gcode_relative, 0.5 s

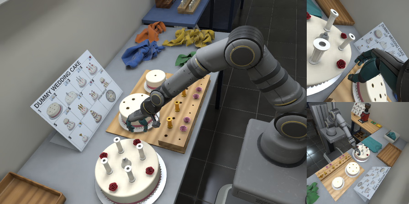R 567 76 155, 2 0 -100, 97 24 2, 39, tips 13 13 105, 20 65 105, 5 65 105. Base. Camera 183 552 902, 37 -60 -71, -90 -42 -11

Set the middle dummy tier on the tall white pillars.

G91 G1 X2.5 Y-55.0 Z-9.5
